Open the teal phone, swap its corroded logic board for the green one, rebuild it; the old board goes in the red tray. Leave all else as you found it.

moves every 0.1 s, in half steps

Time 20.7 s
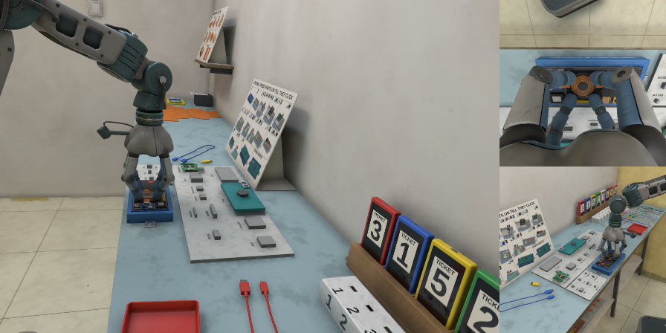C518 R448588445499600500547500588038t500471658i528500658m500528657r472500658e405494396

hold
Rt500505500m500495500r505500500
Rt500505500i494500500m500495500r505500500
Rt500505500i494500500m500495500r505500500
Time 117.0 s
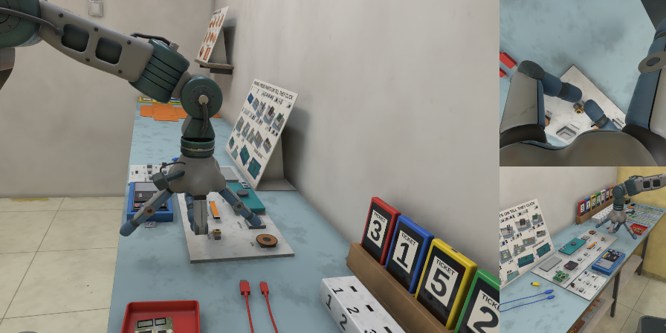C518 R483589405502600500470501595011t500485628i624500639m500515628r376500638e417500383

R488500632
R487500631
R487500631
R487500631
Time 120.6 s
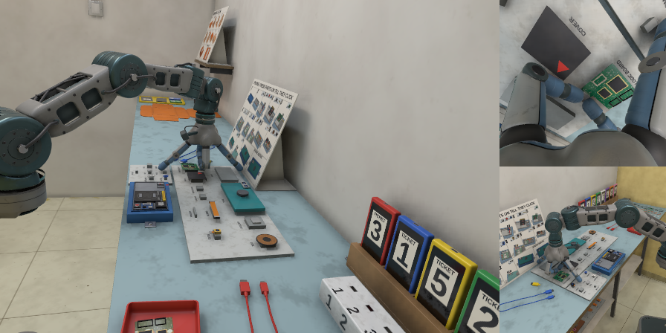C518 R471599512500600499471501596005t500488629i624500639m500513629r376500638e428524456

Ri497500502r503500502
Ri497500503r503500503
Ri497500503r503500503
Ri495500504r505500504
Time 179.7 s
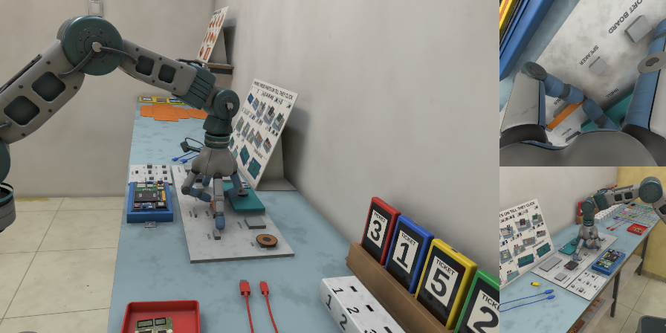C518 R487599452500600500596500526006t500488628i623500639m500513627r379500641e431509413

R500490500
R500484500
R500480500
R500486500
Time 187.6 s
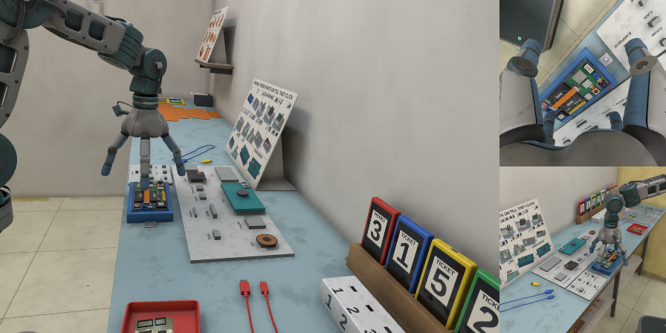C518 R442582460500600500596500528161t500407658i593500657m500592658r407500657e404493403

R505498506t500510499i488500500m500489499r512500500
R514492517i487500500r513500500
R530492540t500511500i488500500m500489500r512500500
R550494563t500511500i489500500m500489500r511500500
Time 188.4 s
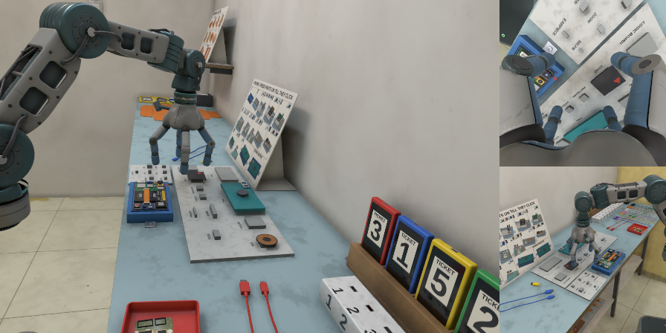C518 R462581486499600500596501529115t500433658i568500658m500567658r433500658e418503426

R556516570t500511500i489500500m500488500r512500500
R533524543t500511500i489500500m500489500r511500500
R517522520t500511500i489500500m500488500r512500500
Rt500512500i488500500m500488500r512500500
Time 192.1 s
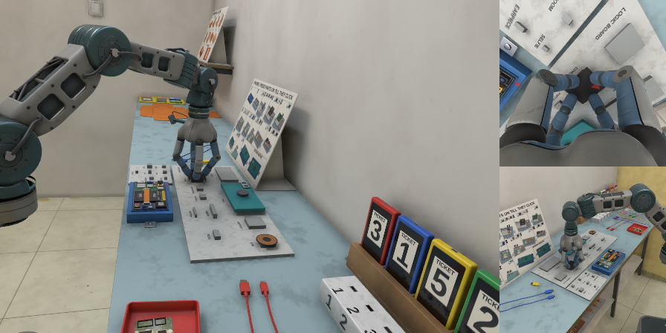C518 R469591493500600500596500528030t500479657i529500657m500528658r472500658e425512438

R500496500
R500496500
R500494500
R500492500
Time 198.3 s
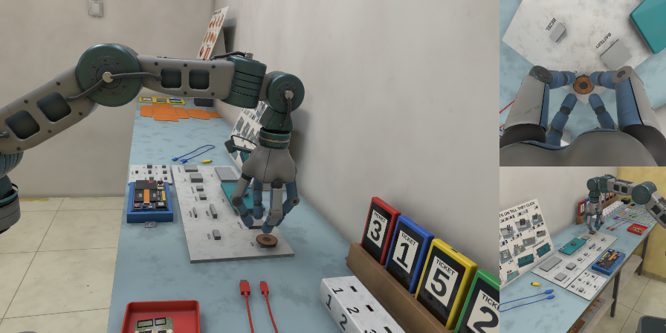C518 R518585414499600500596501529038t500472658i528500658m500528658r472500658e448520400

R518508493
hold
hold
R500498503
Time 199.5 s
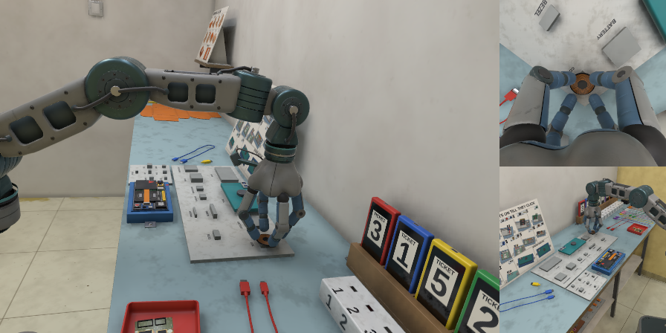C518 R520591414500600500596500529038t500472658i528500658m500528658r472500658e450524400

R500506500e499502498
R500504500
hold
R500500500
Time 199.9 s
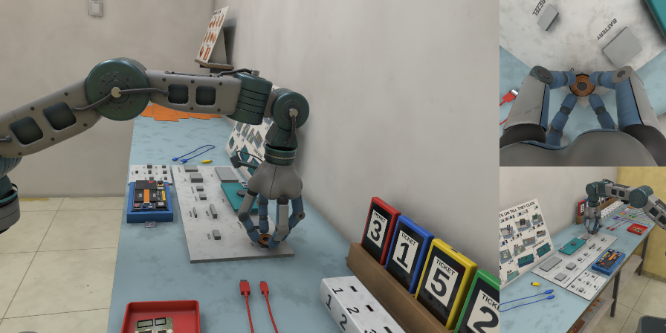C518 R520592414500600500596500529038t500472658i528500658m500528658r472500658e450524400

Rt500505500i495500500m500495500r505500500
hold
Rt500505500i495500500m500495500r505500500
Rt500506500i494500500m500495500r505500500
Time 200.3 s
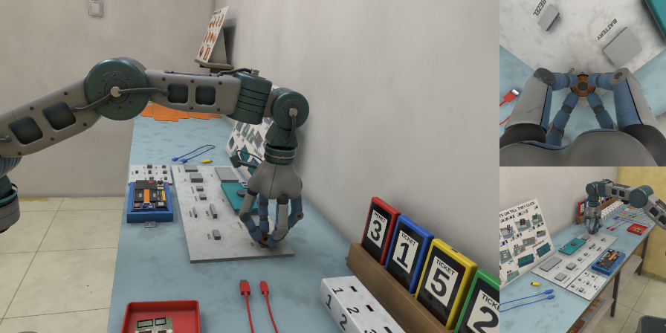C518 R520592414500600500596500529028t500477658i524500658m500524658r477500658e450524400

Rt500506500i494500500m500495500r505500500
Rt500503500i494500500m500495500r505500500
Rt500503499i496500499m500497499r503500499
Rt500504497i494500497m500495497r505500497
hold
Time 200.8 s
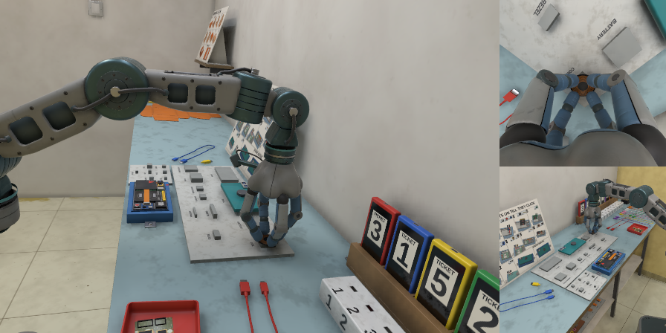C518 R520592414500600500596500529025t500478659i522500659m500522659r478500659e450524400

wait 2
R500500500
R500498500
hold
R500496500
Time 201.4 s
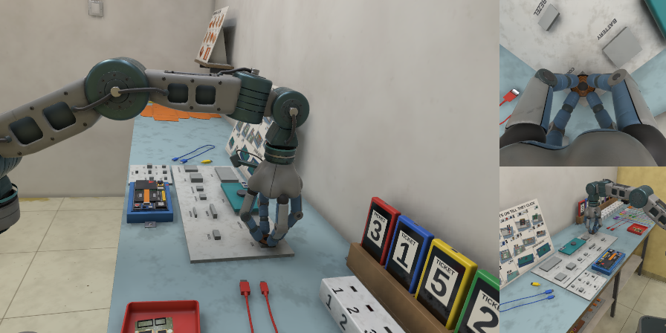C518 R520592414500600500596500529026t500478658i522500658m500522658r478500658e450524400

R500492500
R500488500
R500484500
R500482500
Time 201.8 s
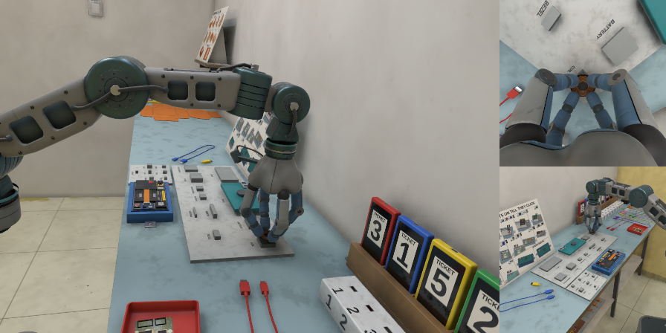C518 R520589414500600500596500529026t500478658i522500658m500522658r478500658e450523400

R500486500
hold
hold
hold
R495488504500498500500
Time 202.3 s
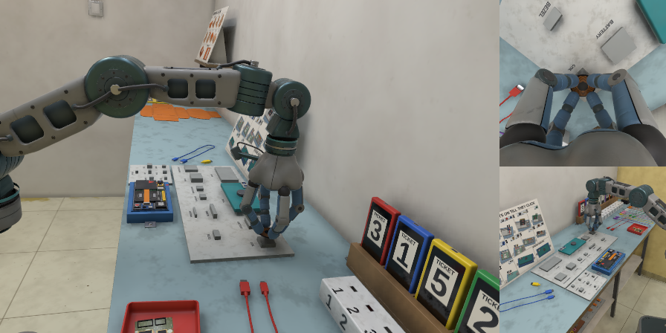C518 R520588414500600500596500529026t500478658i522500658m500522658r478500658e450523400

R487478506500496500500
R466476515500488500500
R442480525500482500500
R422488534500476500500
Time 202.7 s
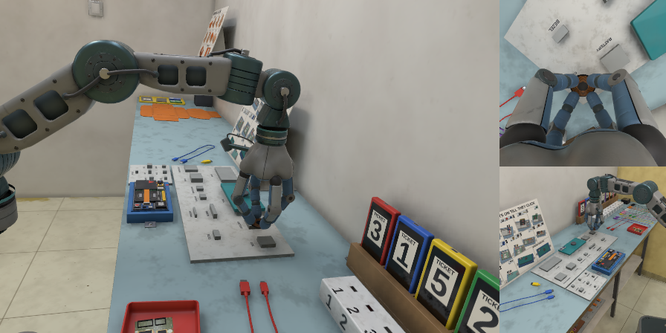C518 R514583417500600500593500536026t500478658i522500658m500522658r478500658e443516399

R408494540500472500500
R402498542500470500500e429452486
R402498542501470502500
R402500542500470503500
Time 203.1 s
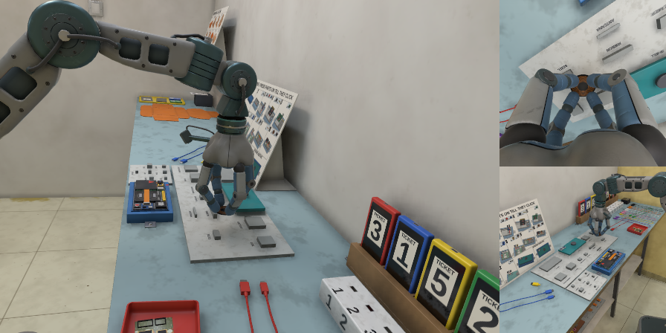C518 R493583425501600500583499555026t500478658i522500658m500523658r478500658e428505397

R404500544500470503500
R404498544500470503500
R404498541501470502500
R404500544501470502500
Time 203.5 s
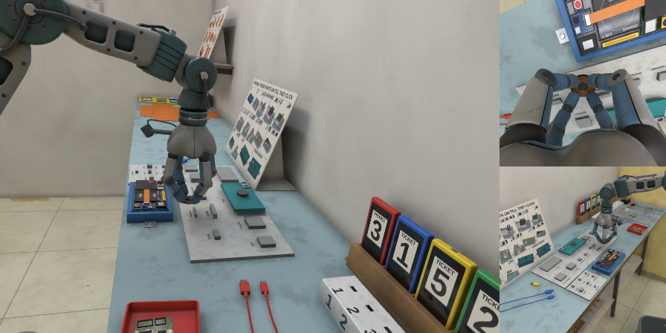C518 R473583434501600500569499572026t500478658i522500658m500523658r478500658e414498395

R404500544500470503500
R411500540500472503500
R421502537500474503500
R441506529501480502500
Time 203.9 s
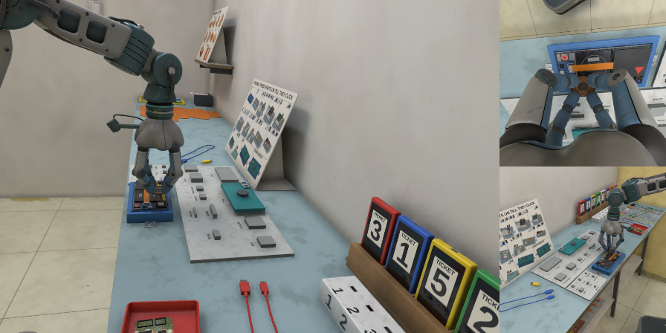C518 R454583442501600500553500585026t500478658i522500658m500523658r478500658e405494394

R459510519501488502500
R481512508500494503500
R495512504
R500512500
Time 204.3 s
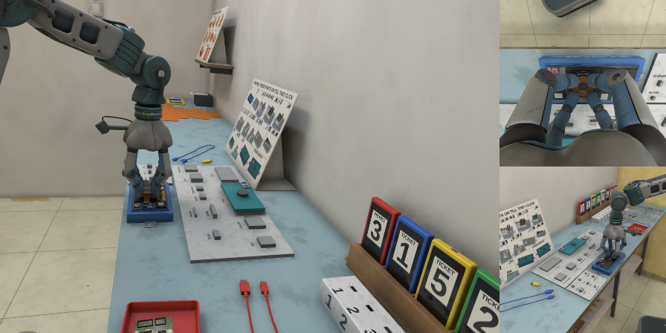C518 R448585445500600500547500588026t500478658i522500658m500523658r478500658e403493395

R500512497
R502510499
R501506502
R500504500
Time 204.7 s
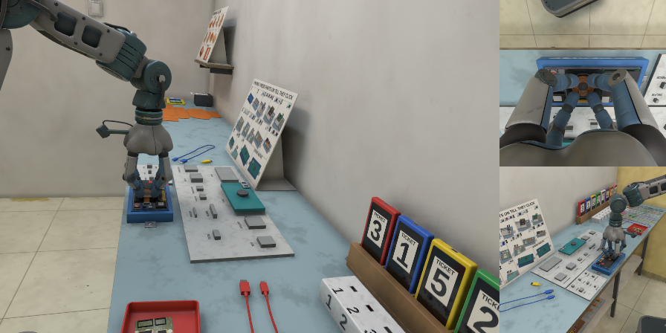C518 R448588445500600500547500588026t500478658i522500658m500523658r478500658e404494396

R500504500
R500504500
R500504500
R500504500
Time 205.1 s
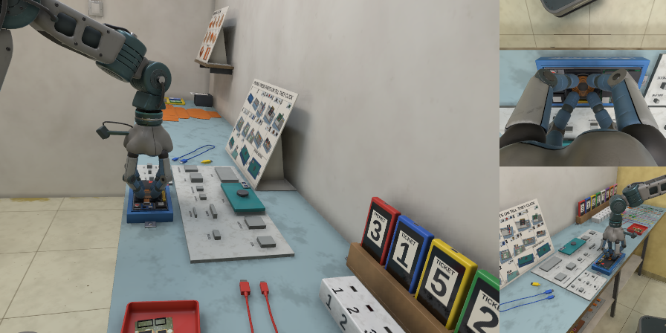C518 R448588445500600500547500588026t500478658i522500658m500523658r478500658e404494396

R500506500
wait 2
R500504500
R500500500499500498500t500504499i495500498
Rt500502499i497500498m500497498r502500498
Rt500497499i503500499m500502499r497500499
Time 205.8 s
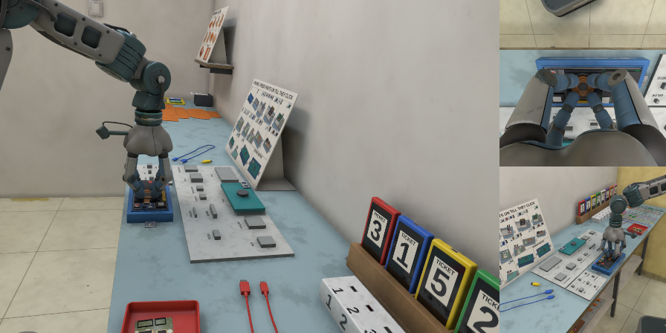C518 R448588445500600500547500588025t500478658i522500658m500523658r478500658e404494396

Rt500494500i506500500m500505500r494500500
Rt500493500i507500500m500506500r493500500
Ri507500501r495500501
Rt500498500i503500500
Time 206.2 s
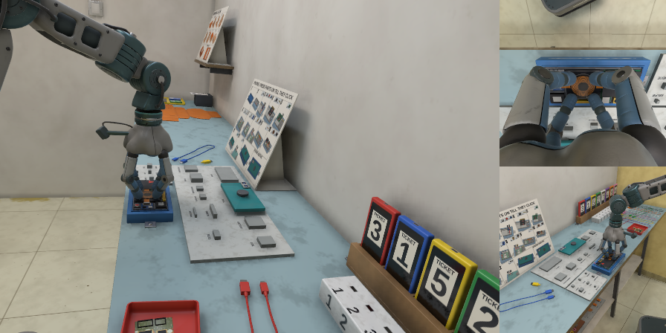C518 R448588445500600500547500588037t500472657i528500658m500528657r472500657e404494396

hold
Ri499500500
R500496500
R504492502
R525480508
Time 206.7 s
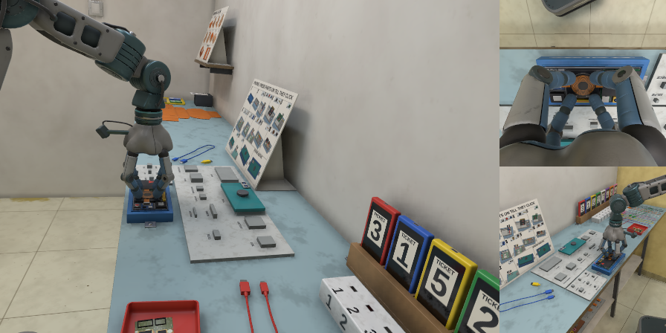C518 R448587445500600500547500588038t500471657i529500658m500529657r471500658e404494396

R552474516t500494500i506500500m500506500r494500500
R586480528e551528536
R606494534
R618500535
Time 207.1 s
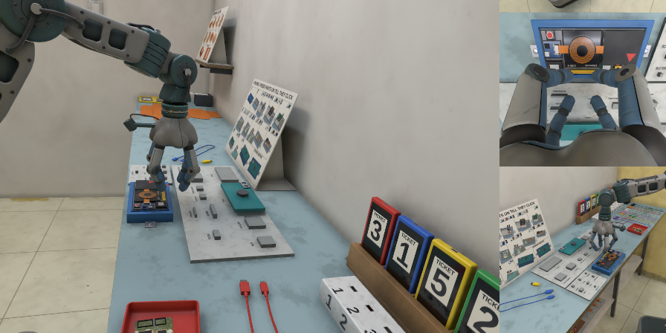C518 R465583450500600500547500588049t500466657i534500658m500534657r466500658e414499403

R620502538
R620502538
R617502538
R608502535
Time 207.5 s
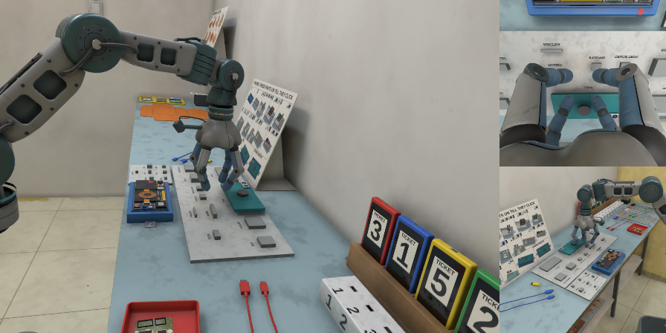C518 R487583457499600500547501588050t500465657i534500658m500535657r465500658e432510417

R592504530
R565508522
R540510514
R519508507
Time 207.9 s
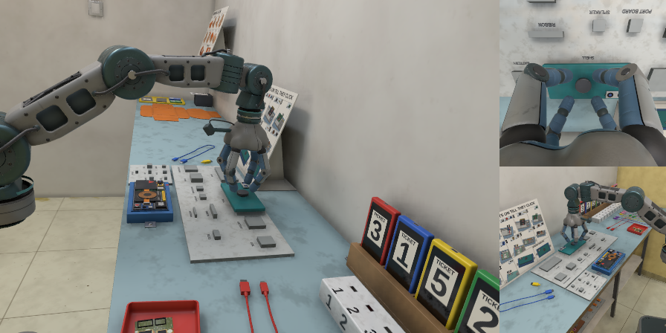C518 R504584463499600500547501588050t500465657i534500658m500535657r465500658e443520426

hold
hold
hold
R501508502
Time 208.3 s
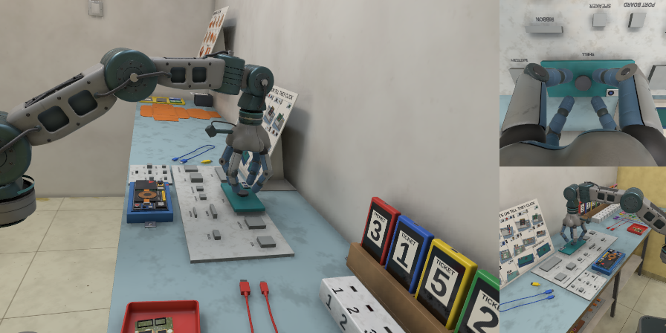C518 R505585463500600500547500588050t500465657i534500658m500535657r465500658e443521427

R501518502500498500500
R501520502
R500516500
R500512500
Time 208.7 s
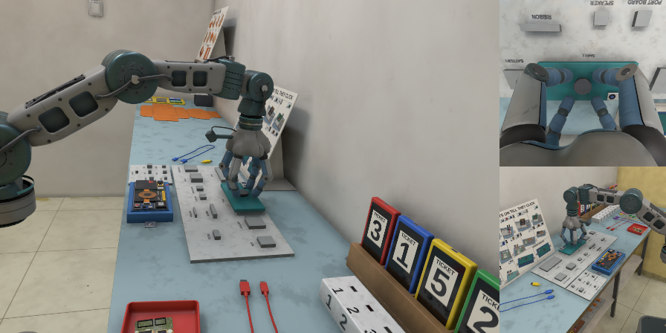C518 R505589464500600500547500588050t500465657i534500658m500535657r465500658e443522427

R502508499
hold
hold
R500500500
Rt500505500i494500500m500495500r506500500
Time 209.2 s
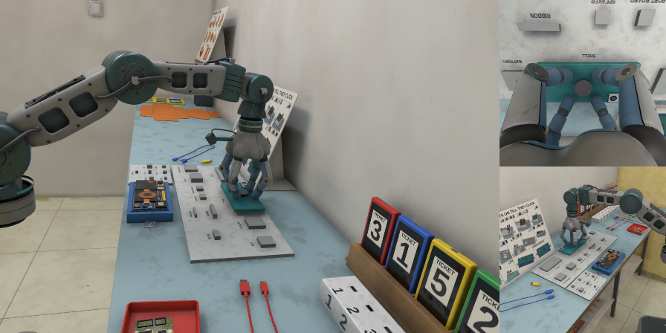C518 R505590463500600500547500588050t500465657i534500658m500535657r465500658e443522427

hold
Rr506500500
Rt500505500i494500500m500495500r506500500
Rt500505500i494500500m500495500r506500500
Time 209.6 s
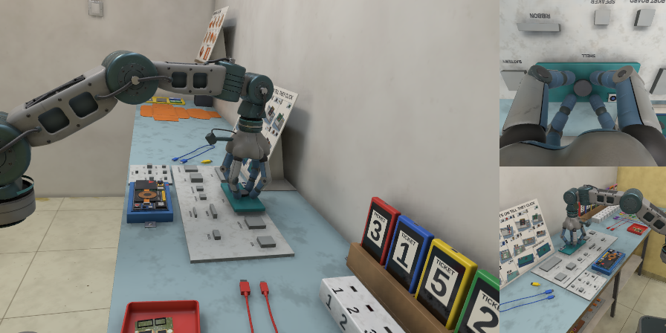C518 R505590463500600500547500588040t500471657i529500658m500529657r472500658e443522427

Rt500505500i494500500r506500500
Rt500505500i494500500m500495500r506500500
Rt500505500i499500500m500495500r506500500
Rt500499500r501500499
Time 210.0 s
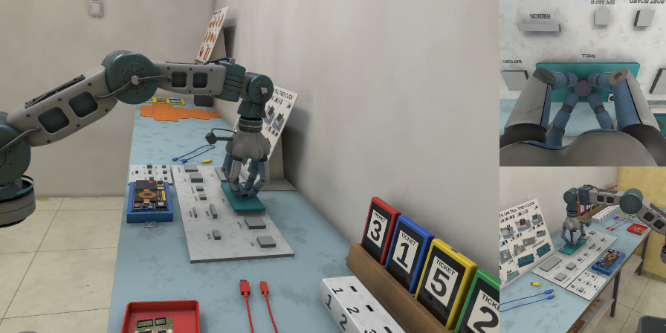C518 R505589463500600500547500588029t500476658i525500659m500524657r477500659e443522427

R500502500t500501500i497500499m500499500r503500499
Rt500505498i491500497m500495498r507500497
Rt500509497i487500495m500491496r512500495
Rt500509496i486500494m500489495r514500494
hold
R500500500
R500498500
R500492500
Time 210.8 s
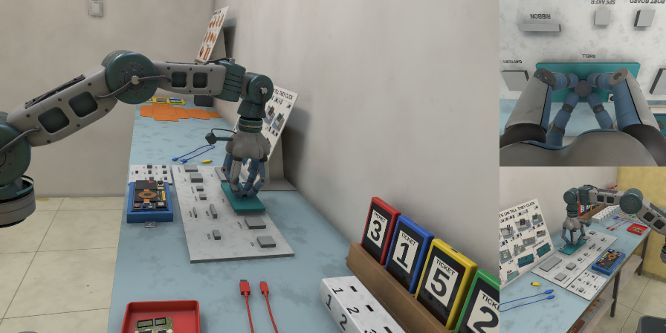C518 R505590463500600500547500588027t500477657i524500658m500523657r478500658e443522427

R500488500
R500484500e502504499
R500480500
R500482500
